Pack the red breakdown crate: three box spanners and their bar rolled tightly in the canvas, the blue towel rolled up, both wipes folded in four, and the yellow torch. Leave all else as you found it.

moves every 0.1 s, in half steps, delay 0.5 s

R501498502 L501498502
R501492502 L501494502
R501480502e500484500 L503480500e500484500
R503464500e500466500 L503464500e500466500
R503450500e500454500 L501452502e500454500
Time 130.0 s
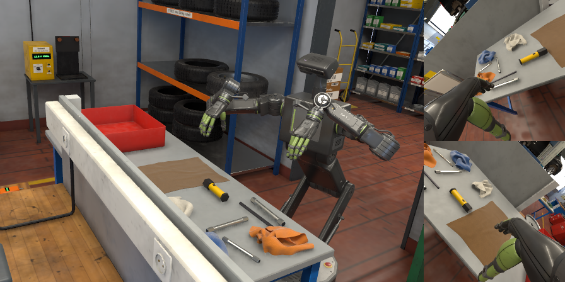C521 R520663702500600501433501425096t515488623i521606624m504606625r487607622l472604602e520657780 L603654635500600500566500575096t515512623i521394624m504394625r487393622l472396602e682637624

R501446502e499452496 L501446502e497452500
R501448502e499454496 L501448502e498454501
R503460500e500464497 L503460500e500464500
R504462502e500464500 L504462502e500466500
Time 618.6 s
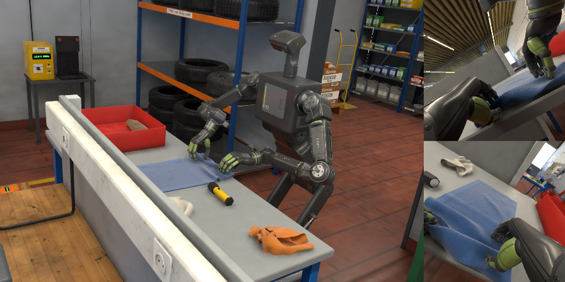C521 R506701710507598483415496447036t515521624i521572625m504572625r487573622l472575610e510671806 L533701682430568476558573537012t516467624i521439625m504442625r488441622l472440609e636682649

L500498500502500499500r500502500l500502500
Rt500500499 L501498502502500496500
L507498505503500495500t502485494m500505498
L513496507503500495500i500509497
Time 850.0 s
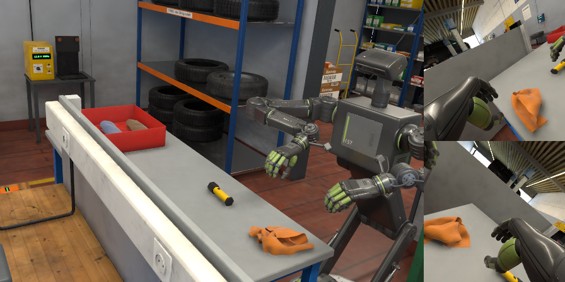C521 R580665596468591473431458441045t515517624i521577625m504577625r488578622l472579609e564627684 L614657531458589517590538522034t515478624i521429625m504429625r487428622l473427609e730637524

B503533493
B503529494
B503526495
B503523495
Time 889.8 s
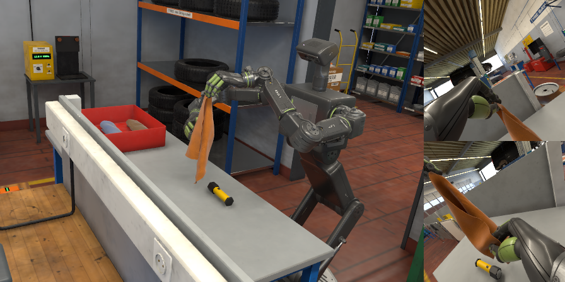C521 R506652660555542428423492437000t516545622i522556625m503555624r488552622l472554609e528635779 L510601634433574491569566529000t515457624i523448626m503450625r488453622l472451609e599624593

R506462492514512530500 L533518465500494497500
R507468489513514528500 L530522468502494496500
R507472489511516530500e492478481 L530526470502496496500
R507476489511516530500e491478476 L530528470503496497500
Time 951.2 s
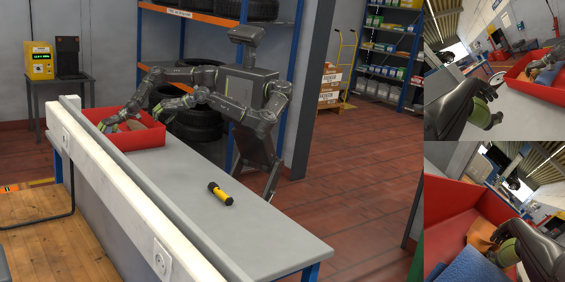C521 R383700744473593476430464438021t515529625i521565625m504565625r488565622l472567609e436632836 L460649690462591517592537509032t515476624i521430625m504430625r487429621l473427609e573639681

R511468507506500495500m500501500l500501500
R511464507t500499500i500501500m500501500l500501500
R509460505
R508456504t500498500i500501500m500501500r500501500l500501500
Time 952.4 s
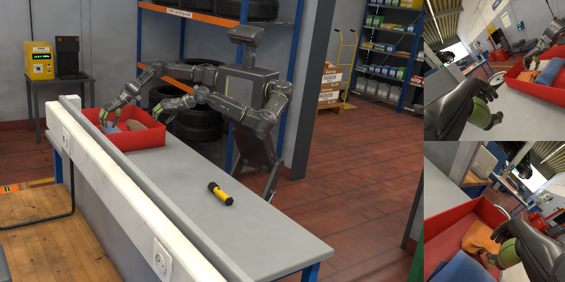C521 R389680747485598487427480435029t514524625i521569625m504569625r488570622l473571609e436623841 L460649690462591517592537509032t515476624i521430625m504430625r487429621l473427609e573639681

R507470502
R504488502
hold
hold
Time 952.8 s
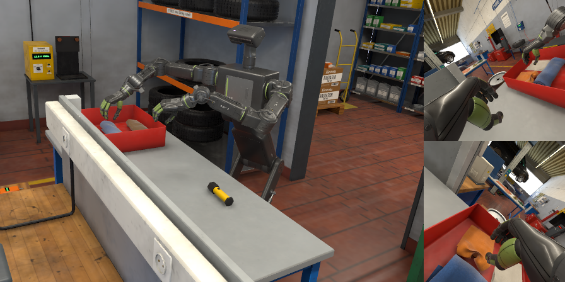C521 R390671748482597484428476435030t515524625i521570625m504570625r488570622l473572609e438622844 L460649690462591517592537509032t515476624i521430625m504430625r487429621l473427609e573639681

hold
hold
R503498500
hold
hold
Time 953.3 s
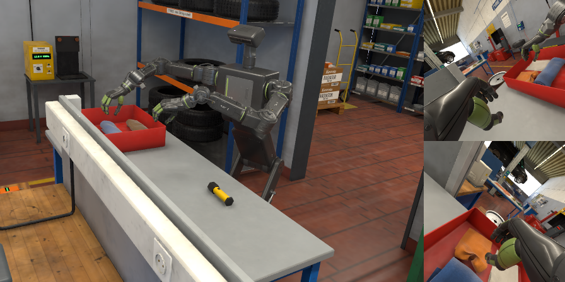C521 R391665748481597483428474436032t515524625i521570625m504570625r488571622l473572609e438622846 L460649690462591517592537509032t515476624i521430625m504430625r487429621l473427609e573639681

R500506497504486502500t500499500i500501500m500501500r500501500l500501500e499494496 Le496500501
R496514495507474505500t500498500i500502500m500502500r500502500l500502500
R493514495507468505500
R496518495508468504500t500497500i500502500m500502500r500503500l500503500
R496516495507468505500t500498500r500502500
R496516495507468505500t500498500i500502500m500502500r500502500l500502500
R496516495508468506500
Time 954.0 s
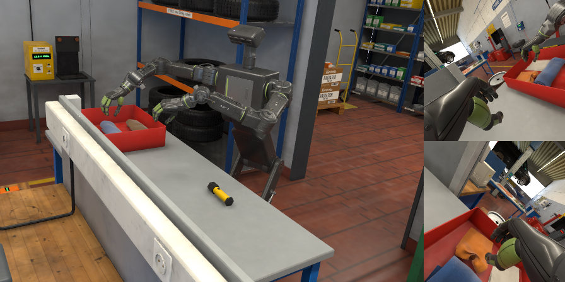C521 R390667748481597483433475430032t515523625i521571625m504571625r487571622l473573609e438621846 L460649690462591517592537509032t515476624i521430625m504430625r487429621l473427609e573640681

R496516495508468506500t500498500i500502500m500502500r500502500l500502500
R495514497507468505500
R495516497508468504500t500497500i500502500m500502500r500502500l500502500
R495516494509468505500t500498500
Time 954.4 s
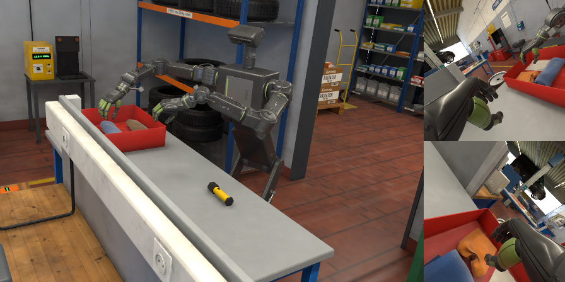C521 R388671747482597484452477415037t515521625i521573625m504573625r487574622l473576609e438621845 L460649690462591517592537509032t515476624i521430625m504430625r487429621l473427609e573640681

R497516493508468506500t500498500i500502500m500502500r500502500l500502500
R498514494507468505500
R496516495507468505500t500498500i500502500m500502500r500502500l500502500
R495516497508466506500e490506459
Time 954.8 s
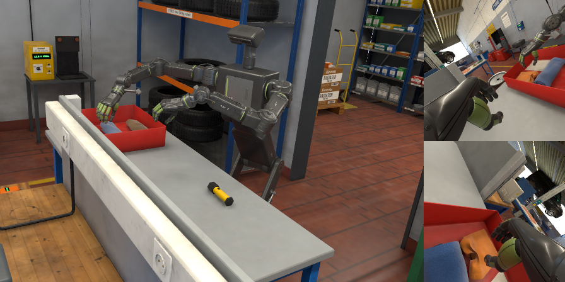C521 R387674746482597485472480406041t515519625i521575626m504575625r487576622l473577609e437622841 L460649690462591517592537509032t515476624i521430625m504430625r487429621l473427609e573640680

R496516495508468506500t500498500i500502500m500502500r500502500l500502500e492504458
R496516495507468505500t500498500
R496518495508468504500t500498500i500502500m500502500r500502500l500502500
R496514495508468506500
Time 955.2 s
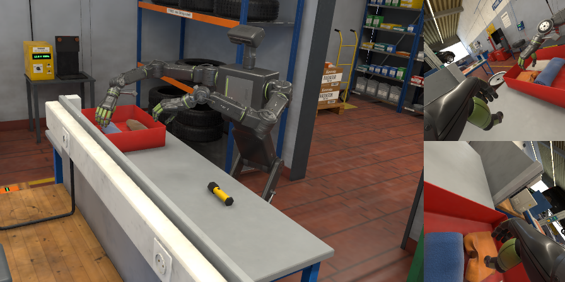C521 R385679744482597486499486401045t515517625i521577626m504577625r487578622l473580609e435623835 L460649690462591517592537509032t515476624i521430625m504430625r487429621l473427609e573640680

R496516495508468506500t500498500i500502500m500502500r500502500l500502500
R495516497507468505500
R496514495508470504500
R500506497505482503500
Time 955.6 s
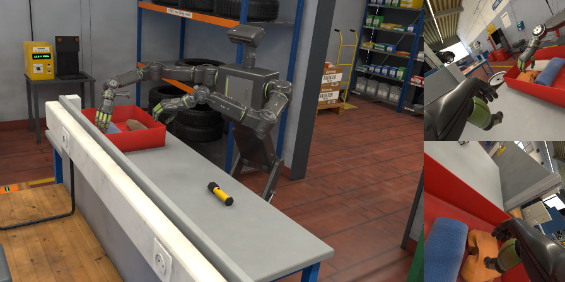C521 R383683743482597487523492403049t515515625i521579626m504579625r487579622l473581609e433625827 L460649690462591517592537509032t515476624i521430625m504430625r487429621l473427609e573639681

hold
hold
hold
hold
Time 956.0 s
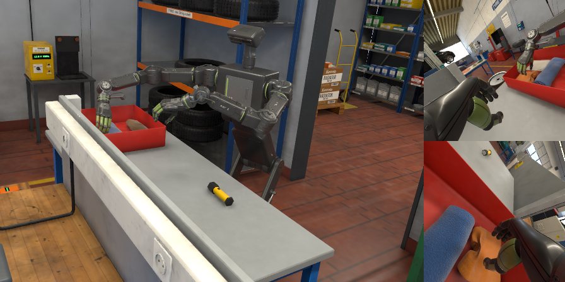C521 R381687742481597488546498411053t515513625i521581625m504581625r487581622l473583609e433628816 L460649690462591517592537509032t515476624i521430625m504430625r487429621l473427609e573639681

hold
R504506499
R504516502
R505520503
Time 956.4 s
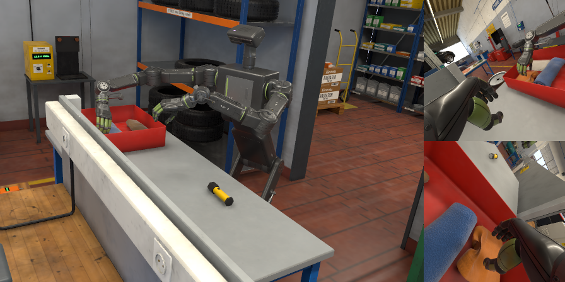C521 R381688742481597488551500414053t515513625i521581625m504581625r487581622l473584609e433629812 L460649690462591517592537509032t515476624i521430625m504430625r487429621l473427609e573639680

R507518502
R507516502
R507512502t500498500i500501500m500501500r500501500l500501500
R508508504
R512508506i500502500m500502500r500502500l500502500
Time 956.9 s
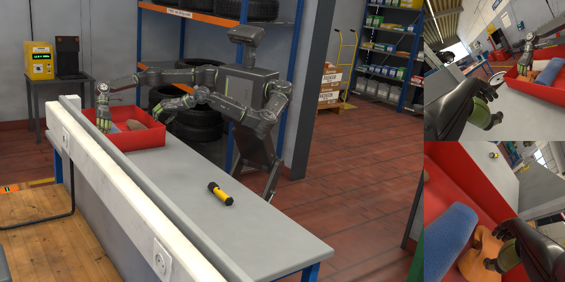C521 R381690742481597489551500414053t515513625i521581625m504581625r487581622l473584609e433630811 L460649690462591517592537509032t515476624i521430625m504430625r487429621l473427609e573639680

R512506506
R511502507t501498500i500502500m501502500r500502500l500502500
R511500507
R513502507t500498500i500502500m500502500r500502500l500502500
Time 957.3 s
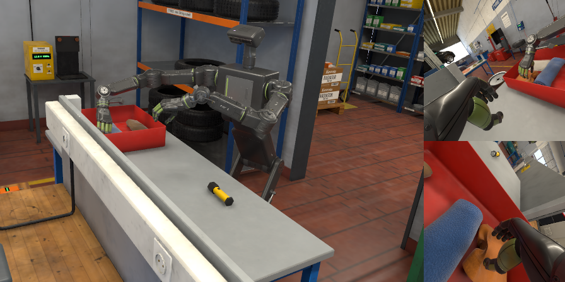C521 R382694742481597489551500414053t515513625i521581625m504581625r487582622l473584609e433632811 L460649690462591517592537509032t515476624i521430625m504430625r487429621l473427609e573639680

R513502507l500501500
R512502506t500497500i500503500m500503500r500503500l500502500
R511502507t500498500l500501500
R511502507t500496500i500504500m500503500r500503500l500502500e499496506
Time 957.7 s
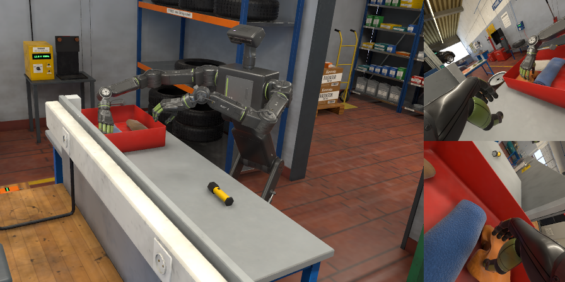C521 R383696743481597489551500414057t515511625i521583625m504583625r487583622l472586609e433632814 L460649690462591517592537509032t515476624i521430625m504430625r487429621l473427609e573639681

R512502506l500502500e499496506
R511502504t500496500i500503500m500503500r500504500l500502499e501502504
R511502507m500503500r500503500l500502499e500502503
R509504505t500497500i500503500m500504500r500504500l500504499
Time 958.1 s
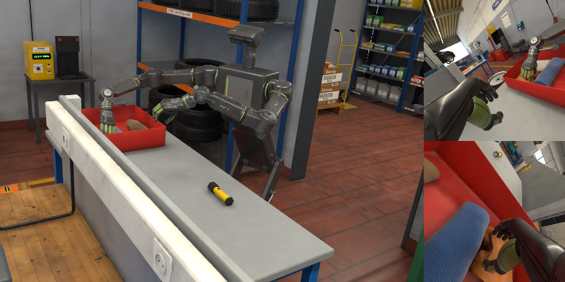C521 R385697744481597489551500414061t515509625i521585626m504585625r487586622l472588609e433632817 L460649690462591517592537509032t515476624i521430625m504430625r487429621l473427609e573639681

R508502504
R510502502t500497500i500503500m500503500r500502500l500505498
R508500504l500502499
R505500503t500497500i500502500m500502500r500502500l500502499
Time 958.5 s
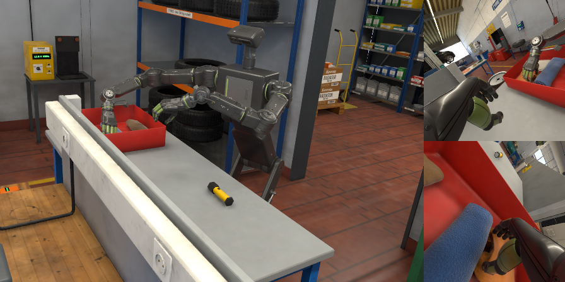C521 R387698745481597489551500414067t515505625i521588626m504588625r487588622l472591609e433632820 L460649690462591517592537509032t515476624i521430625m504430625r487429621l473427609e573640680

R504500502
Rt500498500i500502500m500502500r500503500
R506498501
R504500502t501498500i500503500m500503500r500502500l500501500
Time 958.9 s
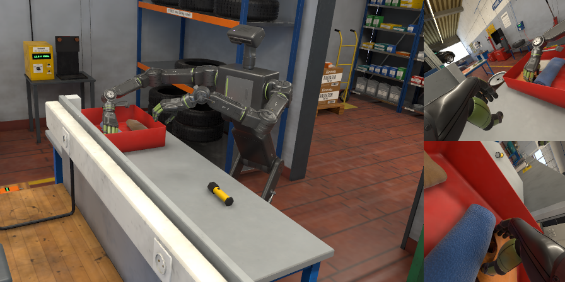C521 R388700746481597489551500414075t515502625i521592626m504592625r487593622l472594608e433632821 L460649690462591517592537509032t515476624i521430625m504430625r487429621l473427609e573640680

R504500502m500502500
R504498502l500502499
R504498502
hold
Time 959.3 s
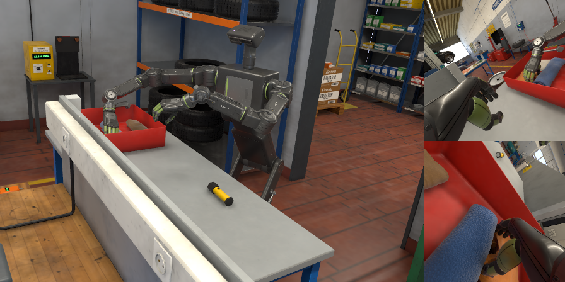C521 R389701747481597489551500414079t514499625i521594626m504594625r487595622l472595607e433632822 L460649690462591517592537509032t515476624i521430625m504430625r487429621l473427609e573640680

hold
R503500500501500502500
R503502500
R504502499501500502500
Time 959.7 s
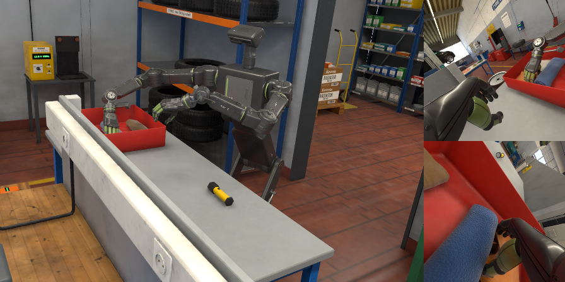C521 R389701747481597489551500414084t515497625i522596626m504596625r487596622l472597606e433632822 L460649690462591517592537509032t515476624i521430625m504430625r487429621l473427609e573639680

R503500500503500500500t500498500i500501500m500502500r500502500l499504498
R503500500
R502500499501500502500t500497500i500504500m500504500r500504500l499505498
hold
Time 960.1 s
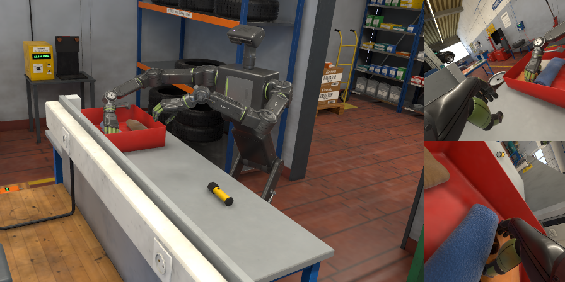C521 R389701747480597489551501414084t515497625i521597626m504596625r487596622l473595607e433632822 L460649690462591517592537509032t515476624i521430625m504430625r487429621l473427609e573639680

Rt500497500i500505500m500505500r501503500l499505498
hold
Rt500497500i500505499m500503500r500503500l500503498
hold
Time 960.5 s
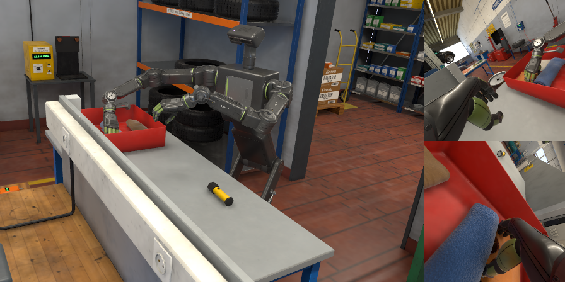C521 R389702747480598490551502414087t515495625i521597626m504598625r487598622l473595607e433632821 L460649690462591517592537509032t515476624i521430625m504430625r487429621l473427609e573639680

Rt500497499i500504498m500503499r500504500l500503498
Rm501503500
Rt500497499i500504498m501504500r500503500l499505497
Ri500505498m500502500
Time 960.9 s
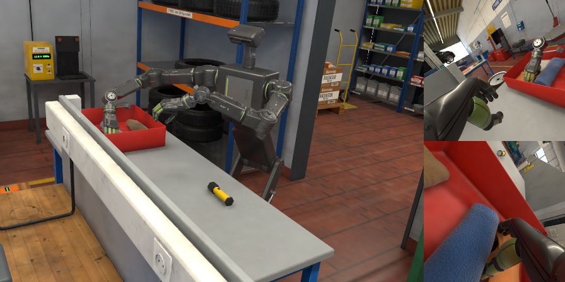C521 R389702747480597490551502414095t515492624i521603625m504603625r488601622l472600605e433632821 L460649690462591517592537509032t515476624i521430625m504430625r487429621l473427609e573639681

hold
Ri501506498
Rm500499500
hold
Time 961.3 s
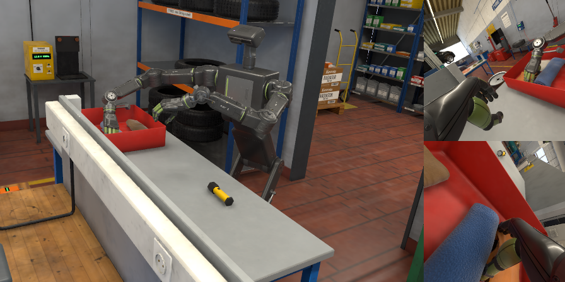C521 R389702747480597490551502414096t515490624i521604625m504605625r488605622l473599605e433632821 L460649690462591517592537509032t515476624i521430625m504430625r487429621l473427609e573639681

hold
Ri500499501m500499501
Ri500497501
Ri500496502
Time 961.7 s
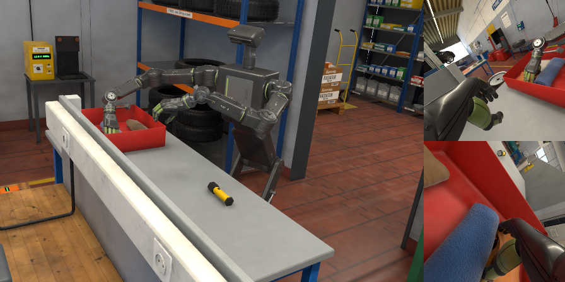C521 R389702747480597490551502414096t515488623i521607624m504607625r487607622l472601604e433632821 L460649690462591517592537509032t515476624i521430625m504430625r487429621l473427609e573639681

hold
Ri500498501
Rm501499500
hold
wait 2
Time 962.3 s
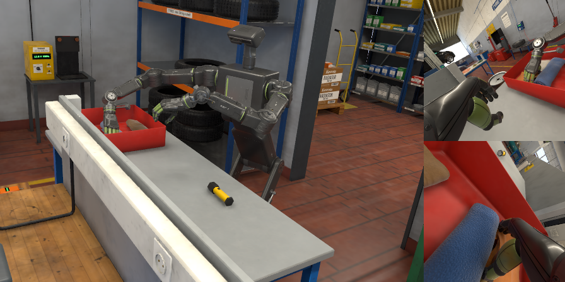C521 R389702747480597490551502414096t515487623i521608623m504607626r487607622l472601604e433632821 L460649690462591517592537509032t515476624i521430625m504430625r487429621l473427609e573639680

hold
hold
hold
Rm500500499
hold
hold
hold
Rm500500501
hold
hold
Ri500499500
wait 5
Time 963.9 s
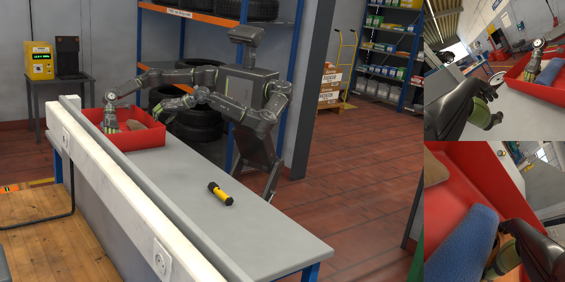C521 R389702747480597490551502414096t515488623i521606624m504606625r487607622l472602604e433632821 L460649690462591517592537509032t515476624i521430625m504430625r487429621l473427609e573639681

Rm499501500
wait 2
Ri500499500
hold
Ri500497501m501500500
Ri500496501
Ri500495502
Ri500494502
Ri500494502
Ri500493501m500501499l500502499
Ri500494501
hold
